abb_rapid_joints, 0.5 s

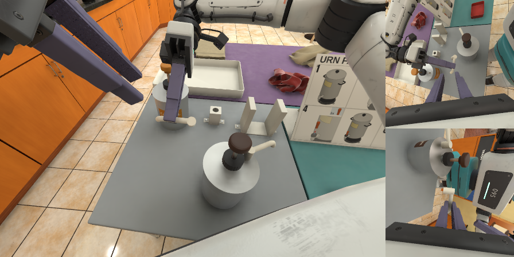R joints 107 22 -109 70 -17 102 160, 371 -46 249, -74 39 -55, -53 18 83, 11. L joints 102 27 -55 112 -76 97 -7, 363 7 342, 20 -42 -88, -96 11 -27, 34. Torso joints 311. Base. Head -17 50. Camera 144 -23 476, 61 -19 -77, -30 -96 0
T_ROB_R: MoveAbsJ [106.8,22.3,-108.7,69.8,-17.1,101.6,160.0], vmax, fine, tool0;
T_ROB_R: g_MoveTo 10.6;
T_ROB_L: MoveAbsJ [101.9,26.8,-54.7,112.1,-75.7,97.5,-7.4], vmax, fine, tool0;
T_ROB_L: g_MoveTo 34.0;
Set_torso [311.3];
Set_base [0.0,0.0,0.0];
Set_head [-17.3,49.9];

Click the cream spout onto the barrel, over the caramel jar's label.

T_ROB_R: MoveAbsJ [108.5,20.0,-113.0,68.9,0.2,99.8,166.2], vmax, fine, tool0;
T_ROB_R: g_MoveTo 0.0;
T_ROB_L: MoveAbsJ [101.5,23.6,-51.0,111.5,-71.3,98.8,-24.0], vmax, fine, tool0;
Set_torso [309.8];
Set_base [0.1,0.0,0.0];
Set_head [-17.1,49.8];
